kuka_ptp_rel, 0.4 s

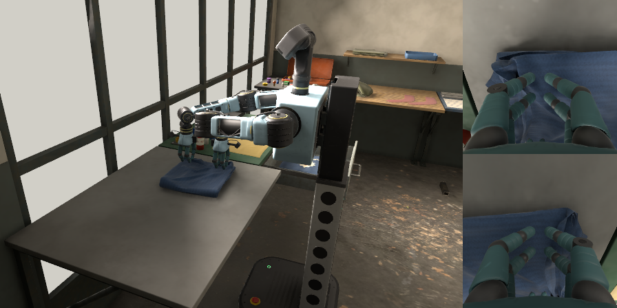R joints 77 14 -88 55 -101 83 -49, 582 -104 790, 0 -3 -100, 2 -100 3, 13, tips 19 -14 131, 19 15 131, -19 15 131, -19 -15 131. L joints 85 -3 -104 80 87 -74 -4, 403 -102 789, 0 -2 -100, -4 100 -2, 13, tips 18 14 131, 19 -15 131, -19 -15 131, -19 15 131. Torso joints 634. Base. Camera -151 1304 1512, 31 -86 -40, -94 -35 3

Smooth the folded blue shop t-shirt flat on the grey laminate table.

R: PTP_REL {A1 -1.01, A2 -0.98, A3 -0.25, A4 -1.81, A5 -0.14, A6 -1.20, A7 -0.67}
R: GRIP(13.2)
L: PTP_REL {A1 -0.66, A2 -0.08, A3 -1.48, A4 -0.58, A5 -0.27, A6 1.55, A7 -0.24}
L: GRIP(13.1)
